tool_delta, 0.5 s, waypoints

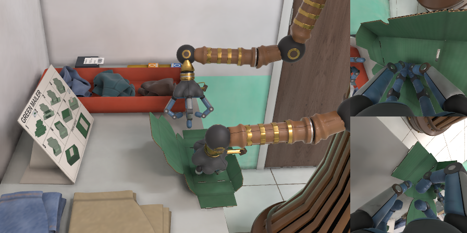R 77 921 1412, 6 89 -46, 1 -46 -89, 14, tips 0 0 179, 34 0 132, 0 34 132, -34 0 132. L 130 954 1179, -5 84 54, 77 38 -51, 0, tips 0 6 178, 10 -2 180, 1 -11 181, -9 -3 179. Base. Camera 976, 1 53 85, 100 -2 0

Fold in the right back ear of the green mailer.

R433510529481498460499i500500500m500500500r500500500 L498506510499500499501t500473480i458502465m500545463r542503465 B500500500
